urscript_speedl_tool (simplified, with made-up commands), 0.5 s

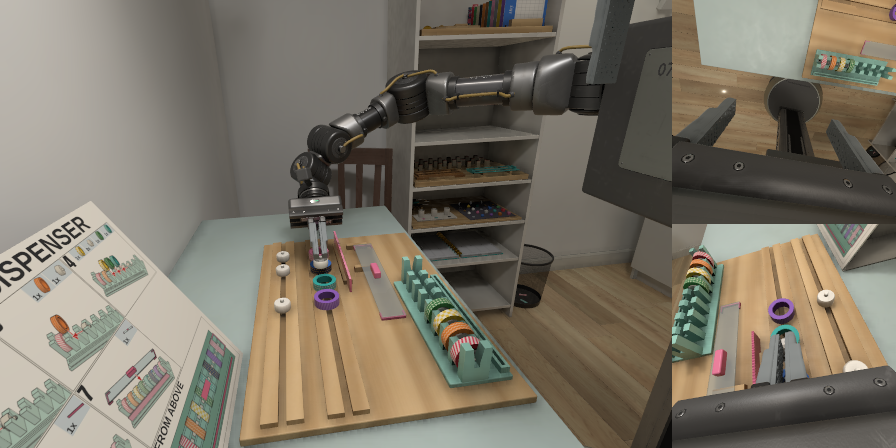R -44 309 636, 10 57 -81, -99 0 -12, 5. L 226 -2 262, 0 100 0, -6 0 100, 110. Camera 389, -1 37 93, 100 4 0

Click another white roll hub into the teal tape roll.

right: speedl(in_tool([0.007, -0.003, 0.014, 0.00, 0.00, 0.00]), a=5)
right: rq_move(255)
left: speedl(in_tool([0.000, 0.000, 0.000, 0.00, 0.00, 0.00]), a=5)
left: rq_move(0)
